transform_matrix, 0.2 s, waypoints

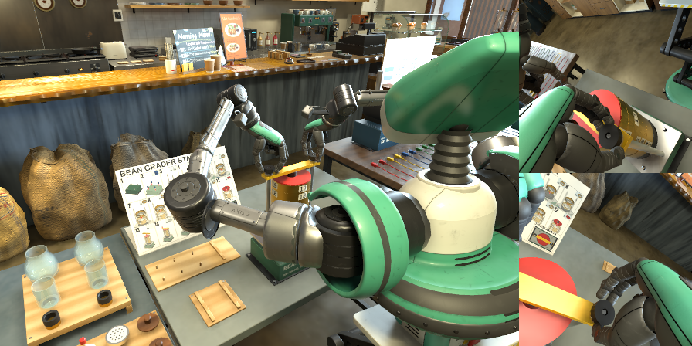R 502 -2 363, -1 0 -100, 100 2 -1, 29, tips 11 23 124, 24 68 125, 6 67 125, -9 40 60, -21 40 54. L 471 159 364, 1 2 -100, 31 95 2, 28, tips 19 -25 124, 23 -68 125, 6 -68 125, -10 -41 63, -21 -40 57. Base. Camera -316 529 790, 82 -35 -45, -39 -92 1
right matrix: -0.021 1.000 -0.012 0.502 1.000 0.021 0.001 -0.002 0.001 -0.012 -1.000 0.363; gripper: 0.029; thumb: 0.011 0.023 0.124; index: 0.024 0.068 0.125; middle: 0.006 0.067 0.125; ring: -0.009 0.040 0.060; little: -0.021 0.040 0.054
left matrix: -0.950 0.311 0.014 0.471 0.311 0.950 0.015 0.159 -0.008 0.019 -1.000 0.364; gripper: 0.028; thumb: 0.019 -0.025 0.124; index: 0.023 -0.068 0.125; middle: 0.006 -0.068 0.125; ring: -0.010 -0.041 0.063; little: -0.021 -0.040 0.057
base: 0.000 0.000 0.000

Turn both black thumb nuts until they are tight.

right matrix: -0.796 0.605 -0.003 0.501 0.605 0.796 -0.001 -0.003 0.002 -0.002 -1.000 0.364; gripper: 0.032; thumb: 0.012 0.024 0.124; index: 0.024 0.070 0.125; middle: 0.006 0.069 0.125; ring: -0.010 0.040 0.059
left matrix: -0.838 -0.546 0.012 0.470 -0.546 0.838 0.009 0.158 -0.015 0.000 -1.000 0.366; gripper: 0.031; thumb: 0.018 -0.023 0.125; index: 0.023 -0.070 0.125; middle: 0.006 -0.070 0.125
base: 0.000 0.000 -0.001
